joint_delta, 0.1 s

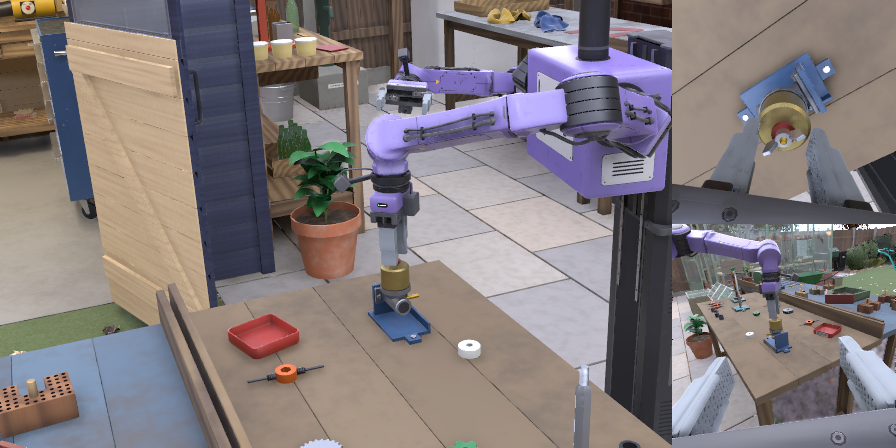R joints 131 116 52 128 -8 -65 117, 397 -253 1060, 33 94 -7, 94 -33 11, 94. L joints 123 48 50 94 85 91 -22, 536 276 925, 0 0 -100, -52 -86 0, 43. Torso joints 689. Camera 822 1690 1543, -12 -93 -36, -99 15 -6

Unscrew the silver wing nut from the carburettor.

L501500498500502499418500
